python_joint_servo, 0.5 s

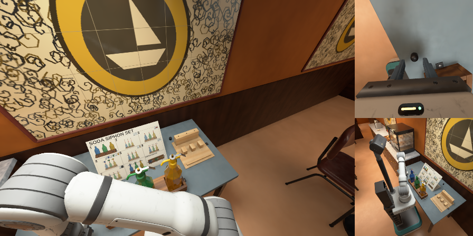R joints -74 48 110 0 21 -10, 201 479 793, 1 1 -100, 99 -11 0, 45. Torso joints 538. Base. Camera 5 126 1578, 73 -21 -65, -28 -96 0
arm.servo_j([-1.285, 0.845, 1.914, -0.008, 0.374, -0.173])
arm.gripper.move(0.045)
torso.move(0.538)
base.move(0.000, 0.000, 0.000)

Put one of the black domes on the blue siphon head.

arm.servo_j([-1.281, 0.925, 1.885, -0.009, 0.322, -0.175])
